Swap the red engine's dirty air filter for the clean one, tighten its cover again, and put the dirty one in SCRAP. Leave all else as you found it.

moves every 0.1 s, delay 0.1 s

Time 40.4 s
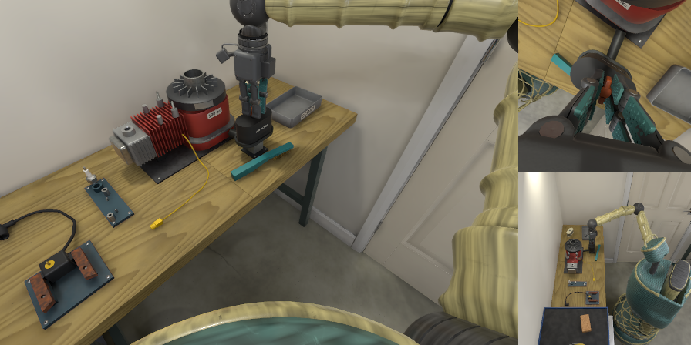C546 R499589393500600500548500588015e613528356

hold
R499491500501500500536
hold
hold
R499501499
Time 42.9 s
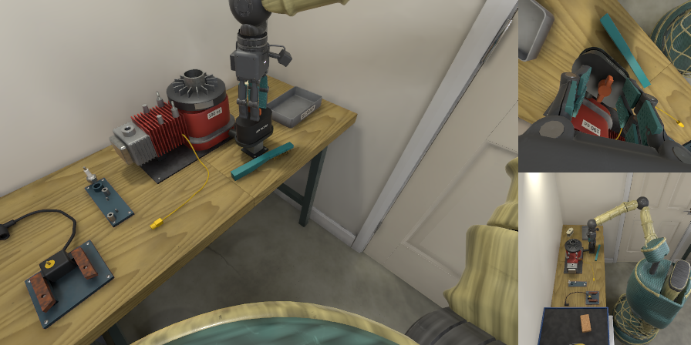C546 R499588393500600500456500410051e604500343

hold
hold
hold
R500499499500500500460
R500499499500500500460
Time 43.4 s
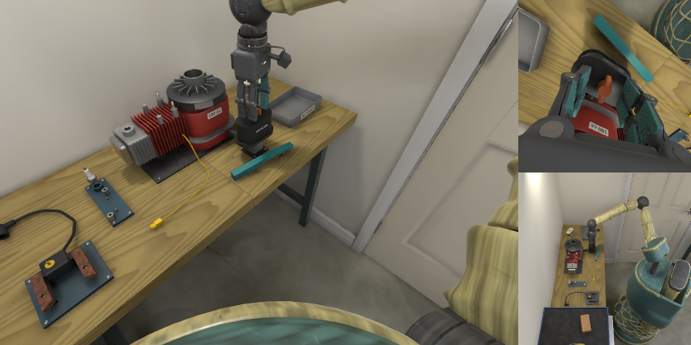C546 R499588393500600500453500412051e603499343

R500500500500500500464
hold
hold
hold
R499500500500496500500
R499499500500485500500e504508504
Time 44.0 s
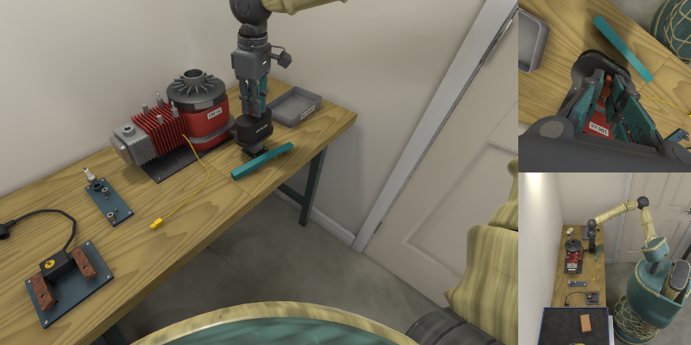C546 R499588393500600500453500412015e603499343

R499498500500472500500
R499498500500461500500e508515508
R499497500500455500500
R499496500500452500500e508517508
R499495500500451500500e508518508
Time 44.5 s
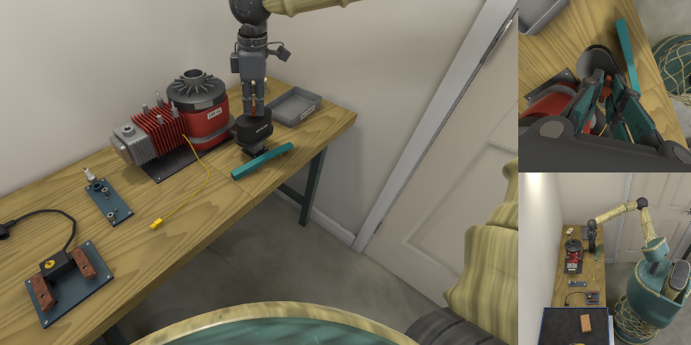C546 R499588393500600500505500400015e606506346

R499494500500452500500e507517508
R499494500500454500500e506514506
R499494500500460500500e505511504
R499494500500470500500e503507503
R500496500500484500500e502504502
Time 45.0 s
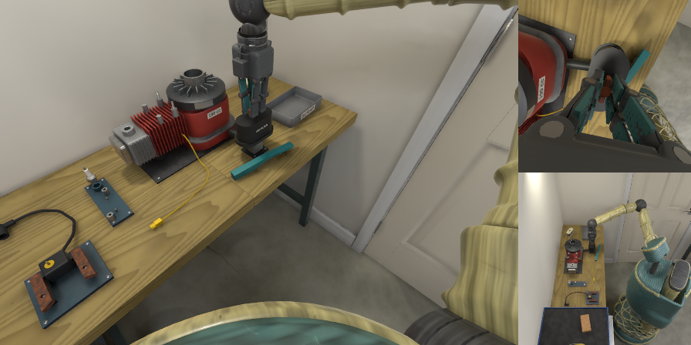C546 R499587393500600500578500438015e610514350

hold
hold
hold
R499489499
R502481500500498500500
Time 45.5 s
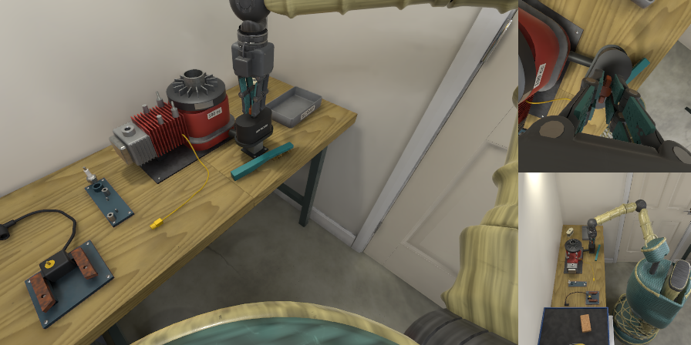C546 R499587393500600500586500449015e610515351

R516487506500489500500
R532501513500480500500e526517494
R544512517500477500500e534526493
R548517518500476500500e536528491
R548517518500475500500e534527490
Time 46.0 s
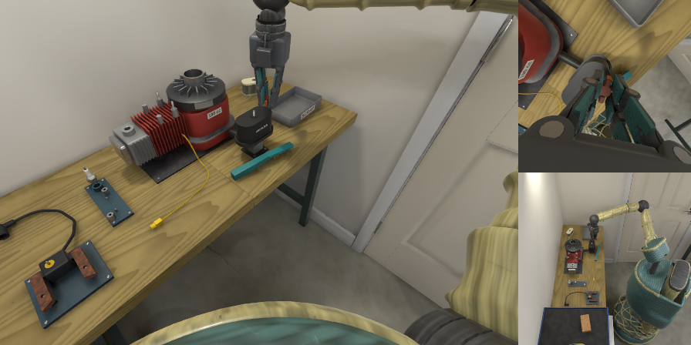C546 R514585399500600500597500476015e624523346

R547519518500474499500e532526489
R543526516501473499500e527527491
R534535513501473499500
R520544507500475499500
R506548501500480500500
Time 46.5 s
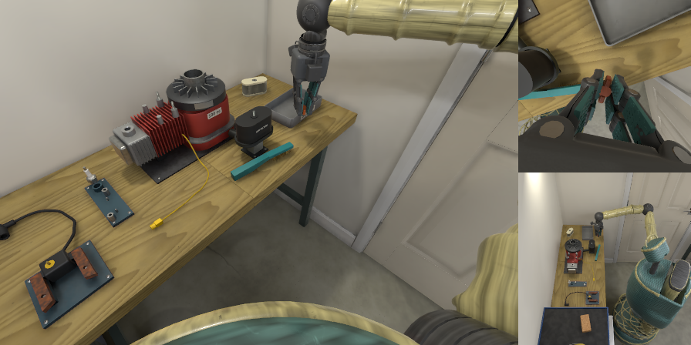C546 R535598407500600500598500520015e636535342

R500540500501489500500
R500527500e501513504
R499513499e501508502
R499505499500500500500
R498499499
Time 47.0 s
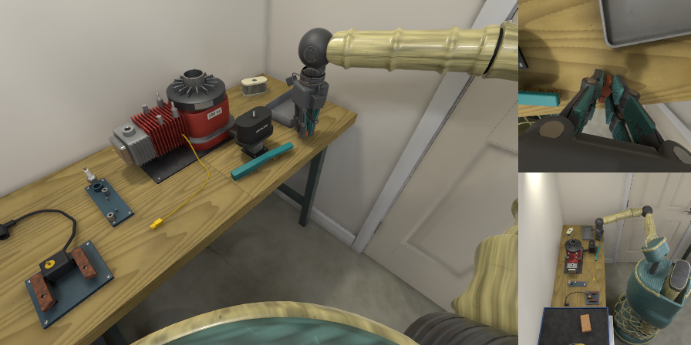C546 R537616407500600500592499538015e637542344

hold
hold
hold
R500503500
R499507500
R499508500
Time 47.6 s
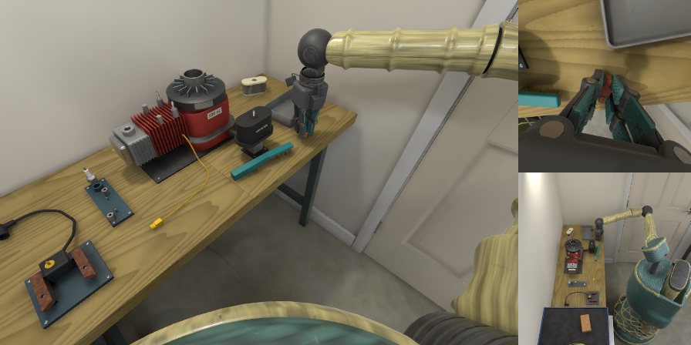C546 R537617407500600500592499538015e637542344

R500507500
R500504499
hold
hold
hold
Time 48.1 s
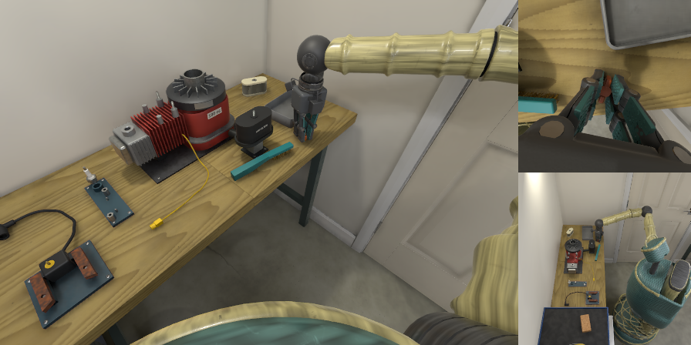C546 R537619407500600500592499538015e637543345

R500500500500500500531
hold
hold
hold
R499499500
hold
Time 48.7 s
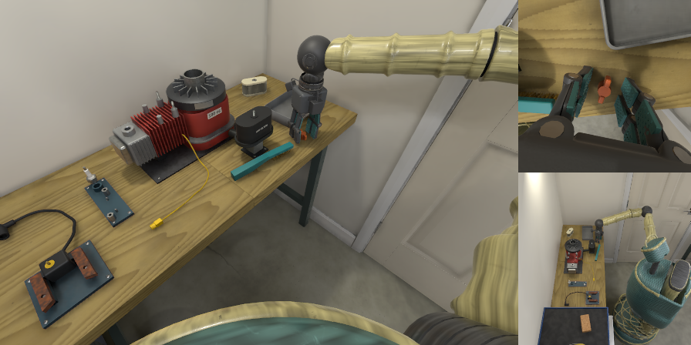C546 R537619407500600500592500538046e637543345

R499493500
R500481499
R500466499500504500500e502491495
R499454500500513500500e501486494
R497449499500521500500e497481495
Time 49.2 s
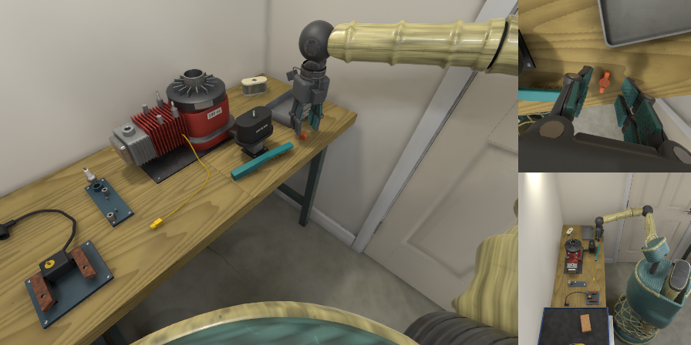C546 R537609407500600500594500534046e637540343

R493448498500528500500e493477496
R482456493500532500500e487475500
R467469487500534500500e478474506
R456483483499533499536e471474511
R452492481499530500500e468476512
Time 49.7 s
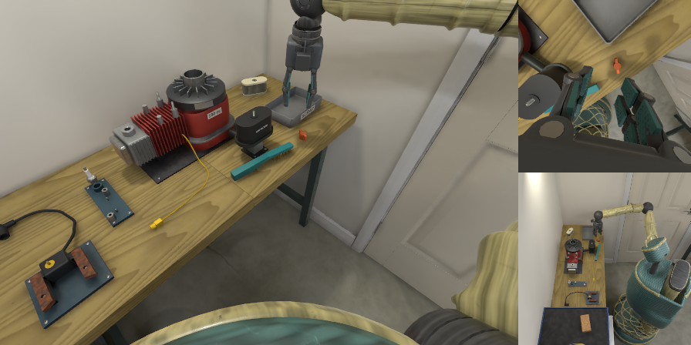C546 R524586402500600500596500473046e628525344

R452496481500528500500e467477512
R453497481500527500500e466478511
R459498484500523500500e469481509
R468499488500518501500e476486506
R481499493500511501500e486492504
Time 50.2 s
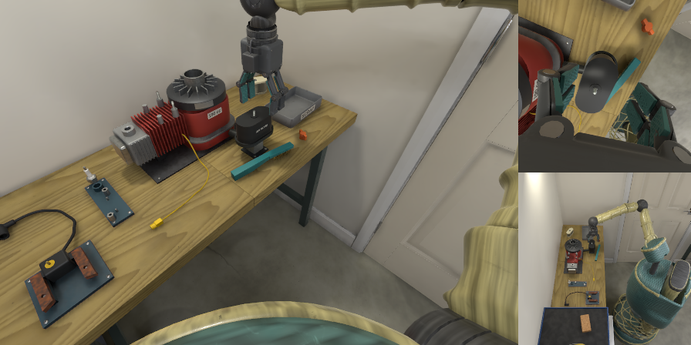C546 R501585394501600500575500433082e611514349

R492499497
hold
hold
hold
R500509500
R500519500
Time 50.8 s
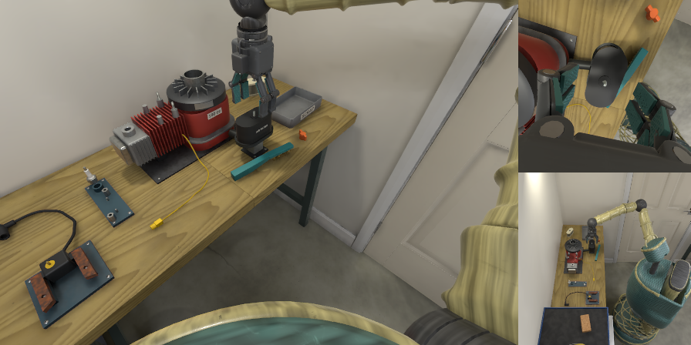C546 R499585393500600500572500431082e610514350

R501525500
R501525500
R500522499e501510505
R500516499e501509504
R500509500
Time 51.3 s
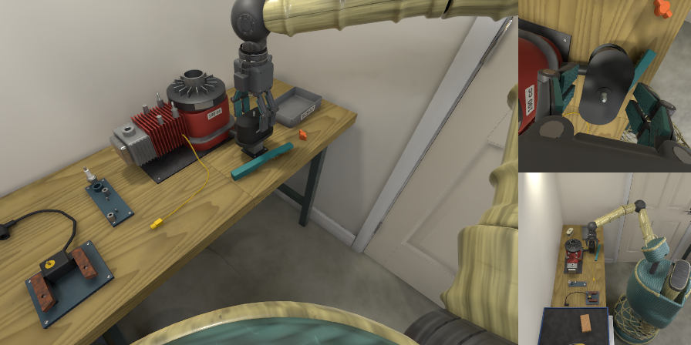C546 R499597393500600500572500431082e610517352

hold
hold
R499500500500500500472
hold
hold
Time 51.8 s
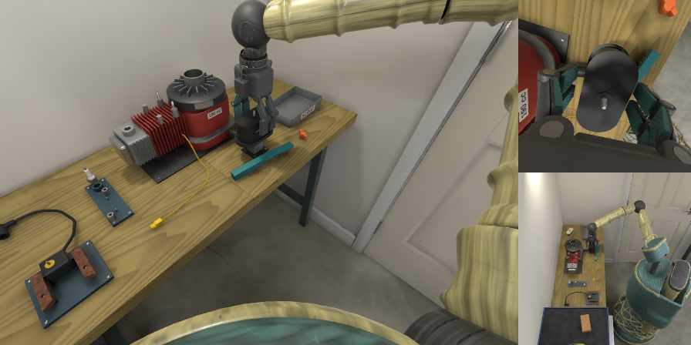C546 R499599393500600500572500431073e609518353

R500499499
hold
hold
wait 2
R500491500
R500481500
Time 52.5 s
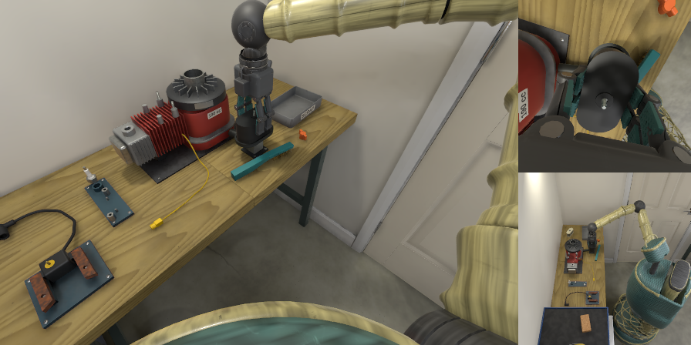C546 R499599393500600500572500431057e610518352

R499471500
R498464499e500489493
R498457497e500487492
R496456492e498484491
R488469478e495483492
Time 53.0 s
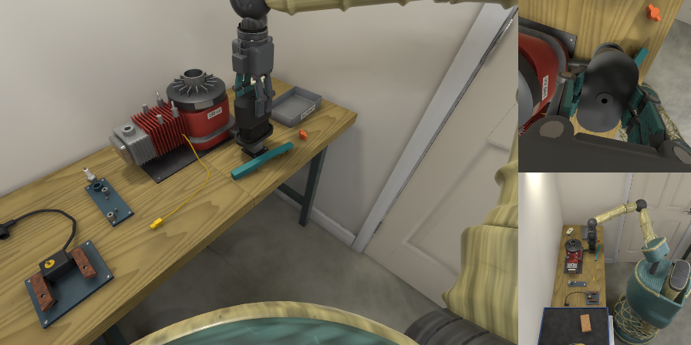C546 R499583393500600500572500431057e610513349

R481489464e492486495
R479506458e490491499
R479515457e488493502
R479519457e486493503
R479520457e484493503
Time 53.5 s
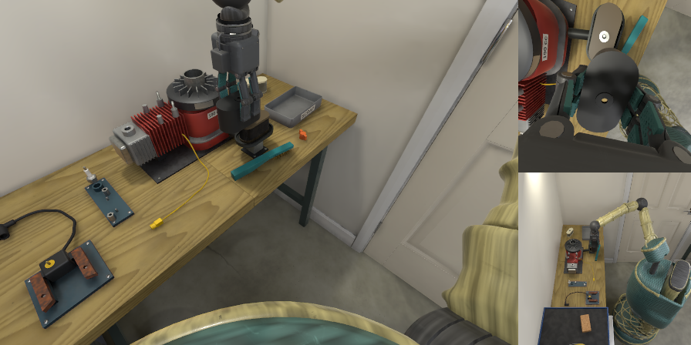C546 R490578375500600501572500431057e605506347

R478520457e481493504
R479520458e478493505
R481526462e477496507
R484533467e476501510
R489540478e479506512
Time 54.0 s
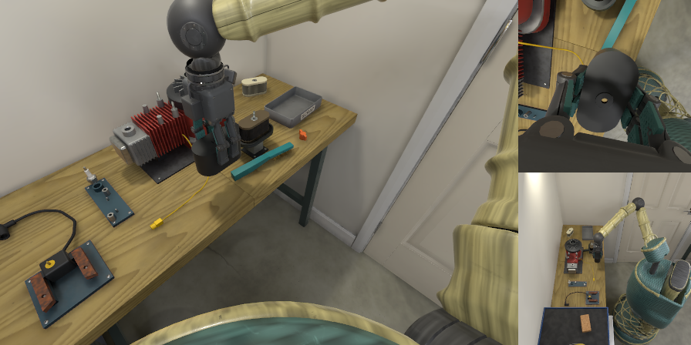C546 R479590353501600501572500431057e594502350

R494543489e483511514
R498536496e490512512
R500525498e494510508
R500512499
R500503500
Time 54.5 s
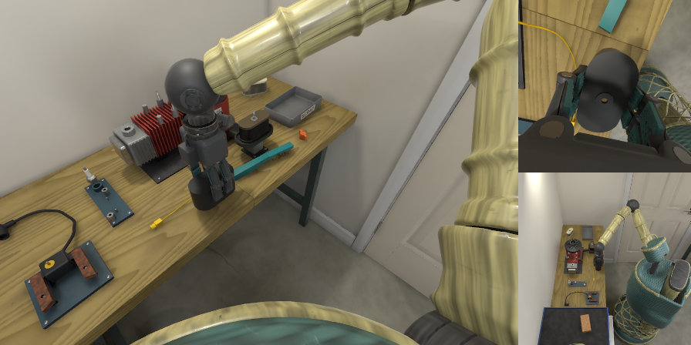C546 R476610346501600500572500431057e586507356

hold
hold
R500504500
R499508500
R499510499
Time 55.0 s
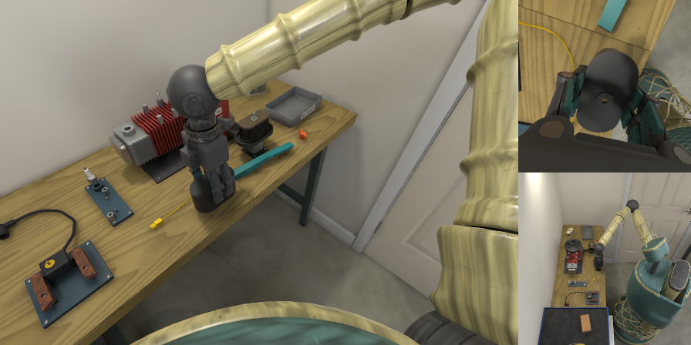C546 R476612347500600500572500431057e585507356

R500509500
R500505500
hold
hold
R500499500500501500517
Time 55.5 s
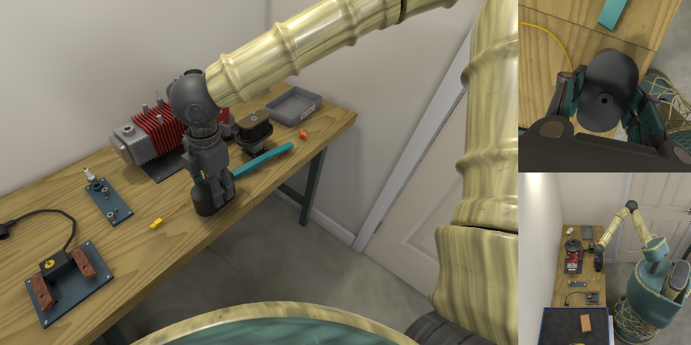C546 R476614347500600500572500431057e584508357

R500500500
R500500500500500500500
hold
R500498500
R500487500
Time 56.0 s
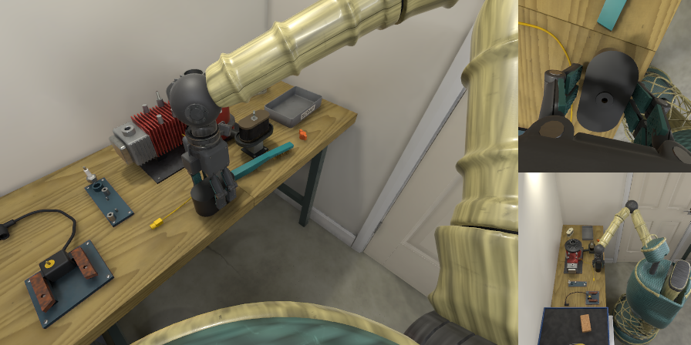C546 R476614347500600500572500430074e584508357

R500474501e509493493
R502462505e515491489
R506457512e519491487
R512464525e524497489
R518475537500500500494e526505493
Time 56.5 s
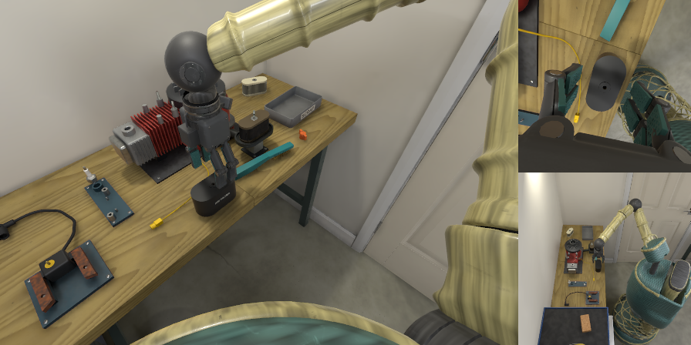C546 R478597351500600500572500430074e591504352

R522485545e525510496
R523490547e523512498
R523492547e519512499
R523493547e516511499
R522493546e513511500
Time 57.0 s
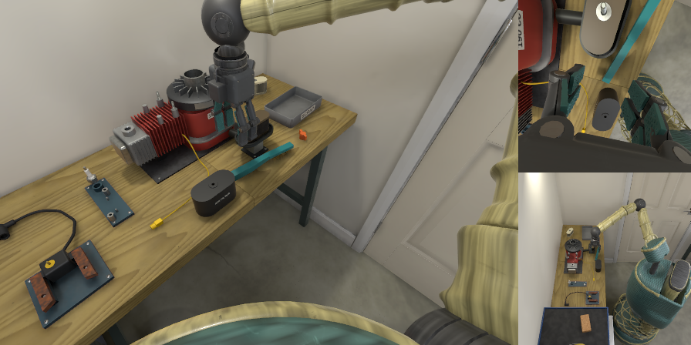C546 R491589377500600500572500430068e606510350

R521493543
R517495534
R512497524
R505499512
hold
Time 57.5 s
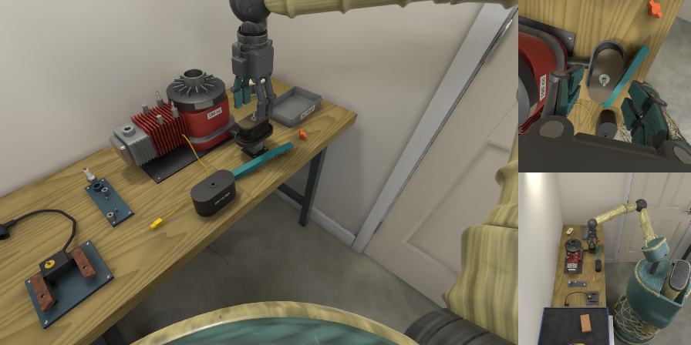C546 R499587393500600500572500430068e610513350

hold
hold
R500509500
R500518500
R500524500e500510506
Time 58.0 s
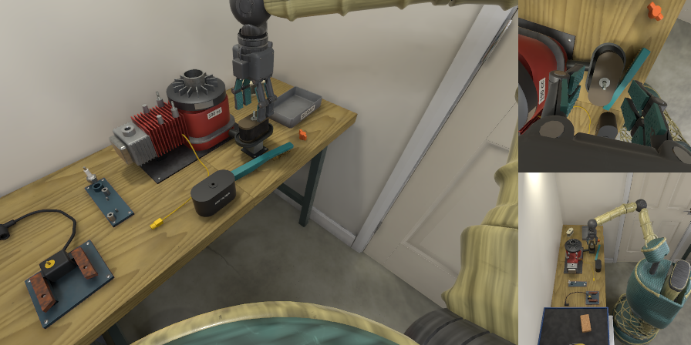C546 R499589393500600500572500430068e610514350

R500523500e500511507
R500521500e499509506
R499516500e499506504
R499509500
hold
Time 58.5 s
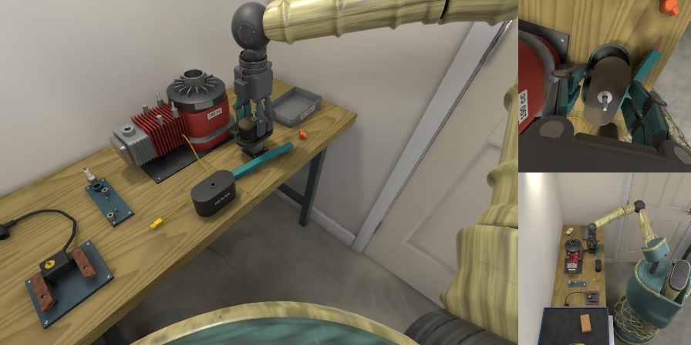C546 R499600393500600500572500430068e609518353

hold
R500500499500500500472
hold
hold
hold
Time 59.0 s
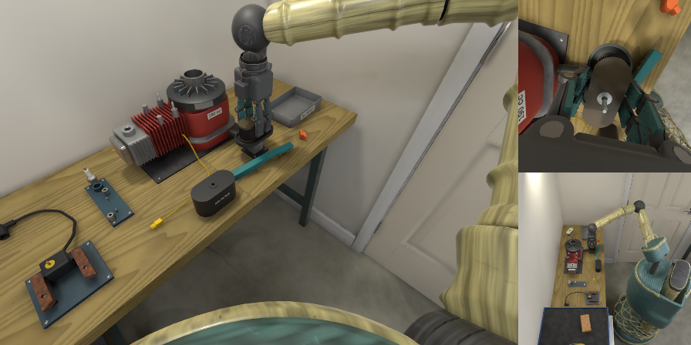C546 R499601393500600500572500430043e609518353

hold
hold
R500491500
R500482500
R499475500
R499471500
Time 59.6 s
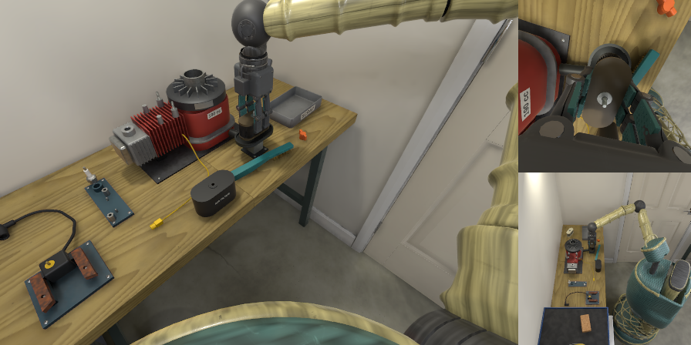C546 R499597393500600500572500430042e609517352

R499462500e501489493
R501456502500502500500e501488492
R507463511500504500500e502490492
R513476522500505499500e503497496
R520497533500505499500
